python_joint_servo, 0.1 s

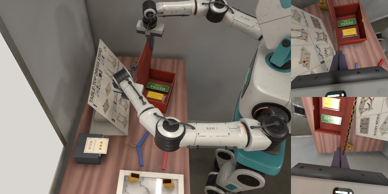R joints 101 10 -107 39 -80 93 -71, 635 -198 204, 2 -17 -99, 99 15 0, 2. L joints 94 30 -99 69 112 -69 -48, 590 116 152, 5 -38 -92, -99 -14 0, 2. Torso joints 397. Base. Camera 238 754 1066, 26 -57 -78, -91 -41 0
right.servo_j([1.768, 0.170, -1.873, 0.677, -1.404, 1.617, -1.246])
right.gripper.move(0.002)
left.servo_j([1.638, 0.532, -1.727, 1.199, 1.962, -1.201, -0.839])
left.gripper.move(0.002)
torso.move(0.397)
base.move(0.000, 0.000, 0.000)

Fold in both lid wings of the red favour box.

right.servo_j([1.769, 0.172, -1.873, 0.679, -1.403, 1.619, -1.228])
right.gripper.move(0.000)
left.servo_j([1.641, 0.539, -1.730, 1.216, 1.955, -1.191, -0.812])
left.gripper.move(0.000)
